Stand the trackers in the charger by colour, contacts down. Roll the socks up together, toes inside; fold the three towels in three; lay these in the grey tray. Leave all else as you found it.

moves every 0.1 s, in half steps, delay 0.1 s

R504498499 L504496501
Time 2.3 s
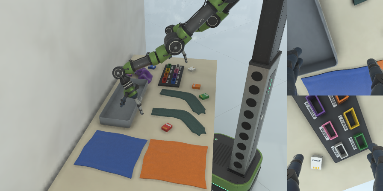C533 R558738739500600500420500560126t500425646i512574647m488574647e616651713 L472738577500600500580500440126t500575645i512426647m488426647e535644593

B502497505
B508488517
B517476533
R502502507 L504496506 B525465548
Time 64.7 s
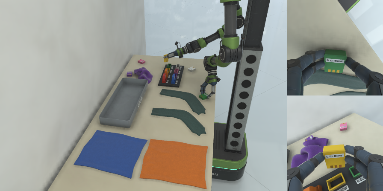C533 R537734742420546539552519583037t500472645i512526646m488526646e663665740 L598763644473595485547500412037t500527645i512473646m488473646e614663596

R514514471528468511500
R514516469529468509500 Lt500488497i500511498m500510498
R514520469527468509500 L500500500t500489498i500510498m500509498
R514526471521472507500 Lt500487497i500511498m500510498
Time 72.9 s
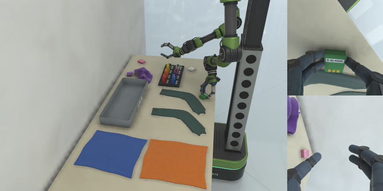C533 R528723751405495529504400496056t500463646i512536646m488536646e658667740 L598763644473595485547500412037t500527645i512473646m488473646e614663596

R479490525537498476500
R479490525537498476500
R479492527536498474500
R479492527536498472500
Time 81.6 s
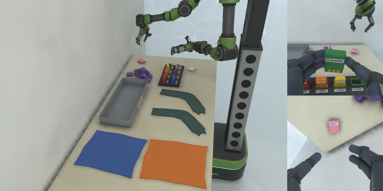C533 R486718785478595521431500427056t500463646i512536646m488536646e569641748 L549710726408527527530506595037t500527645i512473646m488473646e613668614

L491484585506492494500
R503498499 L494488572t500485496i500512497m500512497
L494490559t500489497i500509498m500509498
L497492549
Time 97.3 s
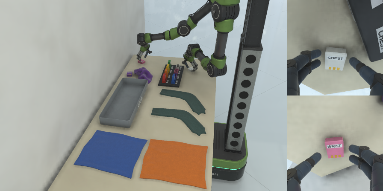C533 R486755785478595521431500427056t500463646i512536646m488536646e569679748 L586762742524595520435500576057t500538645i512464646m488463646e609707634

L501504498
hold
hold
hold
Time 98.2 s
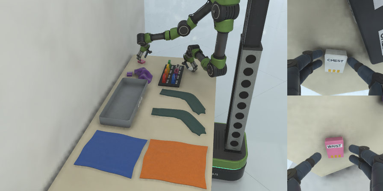C533 R486755785478595521431500427056t500463646i512536646m488536646e569679748 L586763742524595520435500576048t500533645i512468646m488467646e609707634

Lt500495500i500504500m500504500
Lt500495500i500504500m500504500
Lt500495500i500504500m500504500
Lt500501500i500499500m500500501
Lt500494498i500504499m500504499
Lt500487496i500509498m500509498
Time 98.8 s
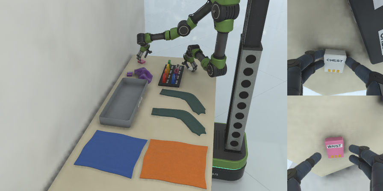C533 R486755785478595521431500427056t500463646i512536646m488536646e569679748 L586763742524595520435500576040t500528646i512471646m488471646e609707634

Lt500482495i500514497m500513497
Lt500484495m500513497
Lt500484495i500514497m500514497
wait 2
L502494501
L502486501
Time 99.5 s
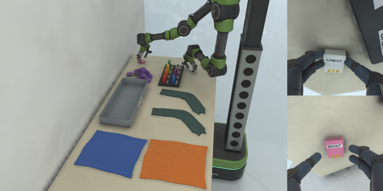C533 R486755785478595521431500427056t500463646i512536646m488536646e569679748 L586763742524595520435500576037t500526645i512472646m488472646e609707634

L500472500
L498458499501500503500
L491440501506502508500
L487428502507504517500
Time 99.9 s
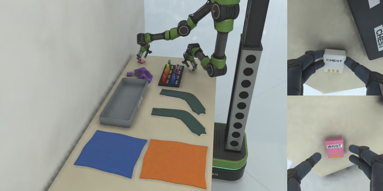C533 R486755785478595521431500427056t500463646i512536646m488536646e569679748 L585759742523595520435500576037t500526645i512472646m488472646e609707634

L484432503508506526500
L484444505505510535500
L484460505504512539500
L486470506501512542500
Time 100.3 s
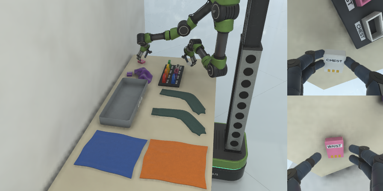C533 R486755785478595521431500427056t500463646i512536646m488536646e569679748 L583749742512597523438489578036t500526645i512472646m488472646e609707633

L488478505499512542500
L488482505497512543500
L488486505497514543500
L488488505495514542500
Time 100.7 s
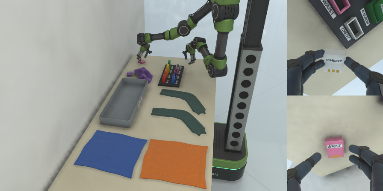C533 R486755785478595521431500427056t500463646i512536646m488536646e569679748 L579745744490597523448475582036t500526645i512472646m488472646e609707632

L489490503495514542500
L489490503493514542500
L491492503493514542500
L491494503491512541500
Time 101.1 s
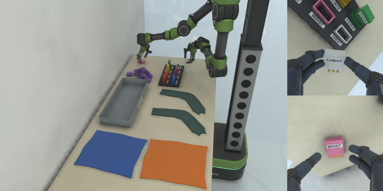C533 R486755785478595521431500427056t500463646i512536646m488536646e569679748 L577743744469593522462467586036t500526645i512472646m488472646e610707632

L491496503491512541500
L491496503489512541500
L490496505489514541500
L491498503489514541500
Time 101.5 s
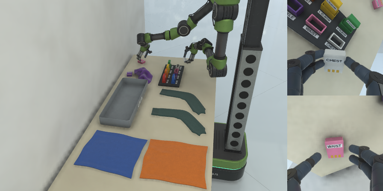C533 R486755785478595521431500427056t500463646i512536646m488536646e569679748 L574742745450584520476464590036t500526645i512472646m488472646e610707632

L491498503489512541500
L489500503487512540500
L491500503487512540500
L491500503485512539500
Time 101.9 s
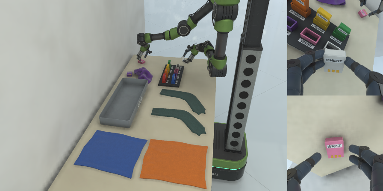C533 R486755785478595521431500427056t500463646i512536646m488536646e569679748 L572741746433572519491467594036t500526645i512472646m488472646e610707632

L491502503485512539500
L491502503485512539500
L489502503485512541500
L489502503483512541500
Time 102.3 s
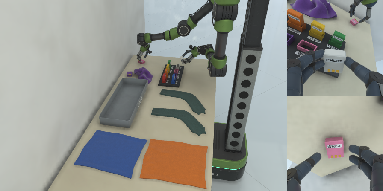C533 R486755785478595521431500427056t500463646i512536646m488536646e569679748 L570742746420557518504474597036t500526645i512472646m488472646e610707633

L489504503483512539500
L487506502481512538500
L487508502481512538500
L485510501482510536500t500485496i500515496m500515496
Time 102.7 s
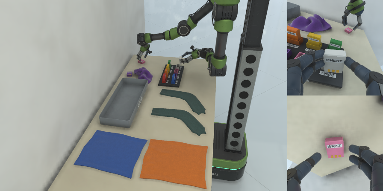C533 R486755785478595521431500427056t500463646i512536646m488536646e569679748 L567742747410539519515486598036t500526645i512472646m488472646e610707634

L485512501484508531500
L487514502487506521500
L489512503
L494510500
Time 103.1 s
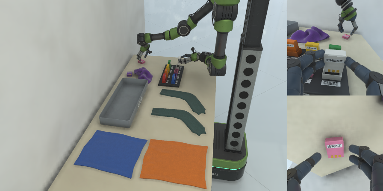C533 R486755785478595521431500427056t500463646i512536646m488536646e569679748 L564744748405525521521499598036t500526645i512472646m488473646e610707636

L498504499499500502500
hold
hold
hold
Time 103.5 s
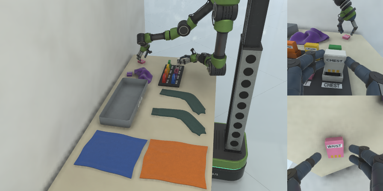C533 R486755785478595521431500427056t500463646i512536646m488536646e569679748 L563745748405523521522501598036t500526645i512473646m488473646e610707636

hold
L501500498
L501502498
L501506498502502501500
L501508498
L501512498502502501500
L501514498
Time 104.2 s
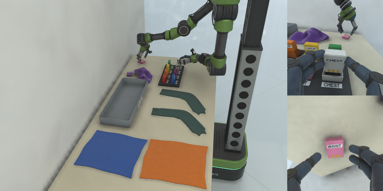C533 R486755785478595521431500427056t500463646i512536646m488536646e569679748 L563746748405522522522500597036t500526645i512473646m488473646e610707636

L501514498
L501514498
L501512498
L501514498
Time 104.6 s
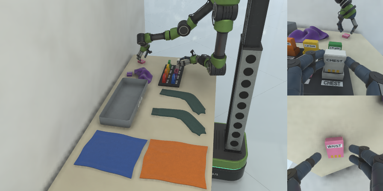C533 R486755785478595521431500427056t500463646i512536646m488536646e569679748 L563748748405522522523500597036t500526645i512473646m488473646e610707637

L503514499
L503512499
L503512499
L501508498
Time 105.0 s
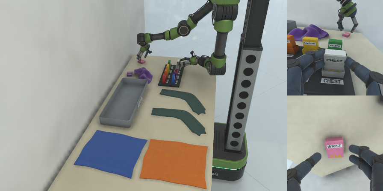C533 R486755785478595521431500427056t500463646i512536646m488536646e569679748 L563750748405522522523500597036t500526645i512473646m488473646e610707638

L501506498
hold
hold
hold
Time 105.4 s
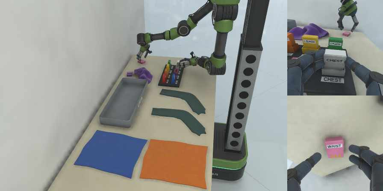C533 R486755785478595521431500427056t500463646i512536646m488536646e569679748 L563752748405522522523500597036t500526645i512473646m488473646e610707638

Lt500488497i500511498m500511497
L503498499t500495499i500504499m500504499
Lt500501500i500499500m500499500
Lt500502500i500498500m500498500
Lt500503500i500497500m500497500
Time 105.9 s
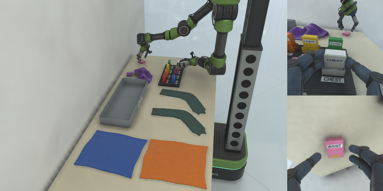C533 R486755785478595521431500427056t500463646i512536646m488536646e569679748 L563752748405522522523500597039t500528645i512471646m488471646e610707638

Lt500504500i500496500m500496500
Lt500507500i500494500m500494500
Li500496500m500496500
hold
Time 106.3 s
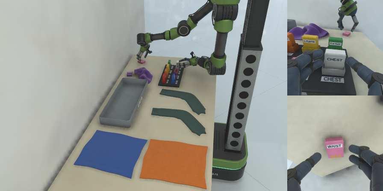C533 R486755785478595521431500427056t500463646i512536646m488536646e569679748 L563752748405522522523500597047t500532645i512467646m488468646e610707638

hold
hold
hold
hold
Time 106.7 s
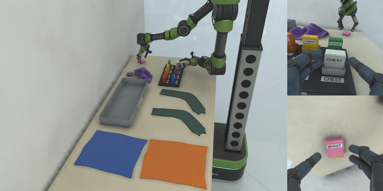C533 R486755785478595521431500427056t500463646i512536646m488536646e569679748 L563752748405522522523500597053t500536645i512465646m488466646e610707638

L505498497
L512496495
R503500499 L524490491
R503502499 L531480483503500499500
R503502499 L523466468508504496500
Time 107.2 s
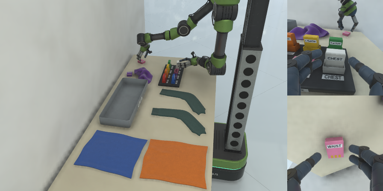C533 R486756785478595521431500427056t500463646i512536646m488536646e569679748 L565751747405522522523500597053t500536645i512465646m488466646e610707638

R503502499 L509456452513508492500
R503502499 L493454443519514487500
R501504496 L483458442525520481500
R501504498 L475464441524524476500
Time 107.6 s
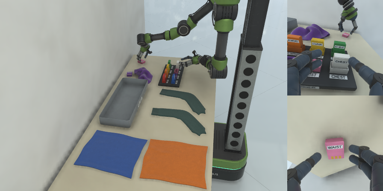C533 R487756785478595521431500427056t500463646i512536646m488536646e569678748 L566745740408526529528491596053t500536645i512465646m488466646e609707627

R501504498 L473468441523524474500
R503504499 L470470436520522471500
L472472436516520471500
R503502499 L477478446510516476500
